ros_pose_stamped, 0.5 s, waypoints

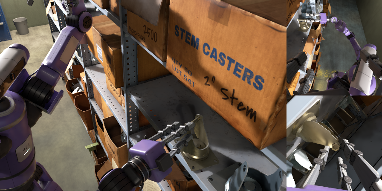R 676 19 116, 47 88 1, -47 24 85, 28. L 195 191 379, 51 -60 -61, -52 -78 34, 128. Camera 723 -506 643, -24 76 -60, 95 30 0
right_pose: {position: {x: 0.6758, y: 0.0193, z: 0.1165}, orientation: {x: -0.022, y: 0.703, z: 0.616, w: 0.356}}
right_gripper: {position: 0.0284}
left_pose: {position: {x: 0.1950, y: 0.1908, z: 0.3792}, orientation: {x: 0.877, y: -0.188, z: 0.350, w: 0.269}}
left_gripper: {position: 0.1280}

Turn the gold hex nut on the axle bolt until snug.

right_pose: {position: {x: 0.6647, y: 0.0255, z: 0.1217}, orientation: {x: -0.403, y: 0.577, z: 0.326, w: 0.631}}
left_pose: {position: {x: 0.1948, y: 0.1908, z: 0.3790}, orientation: {x: 0.878, y: -0.188, z: 0.350, w: 0.269}}
